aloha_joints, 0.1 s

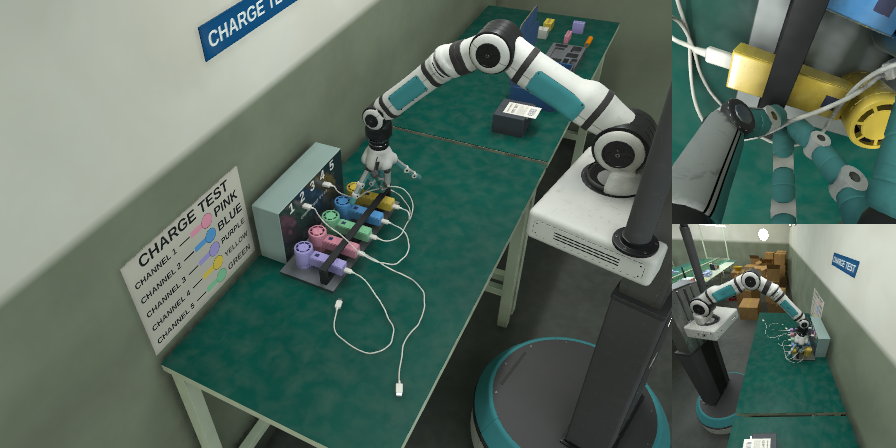R joints -9 56 79 0 45 32, 682 100 81, 0 0 -100, 92 -39 0, 5, tips 0 -10 146, 113 -37 129, 7 8 148, -7 9 147, -113 -37 129. Torso joints 759. Base. Camera -248 1256 1218, 53 -54 -65, -75 -65 -7
[-0.157, 0.977, 1.375, 0.006, 0.790, 0.557, 0.03, 0.000, -0.010, 0.146, 0.113, -0.037, 0.129, 0.007, 0.008, 0.148, -0.007, 0.009, 0.147, -0.113, -0.037, 0.129, 0.759, 0.000, 0.000, 0.000]

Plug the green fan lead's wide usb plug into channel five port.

[-0.157, 0.980, 1.376, 0.003, 0.785, 0.559, 0.00, 0.000, -0.006, 0.146, 0.112, -0.037, 0.129, 0.002, 0.002, 0.149, -0.003, 0.004, 0.148, -0.113, -0.037, 0.129, 0.758, 0.000, 0.000, 0.000]
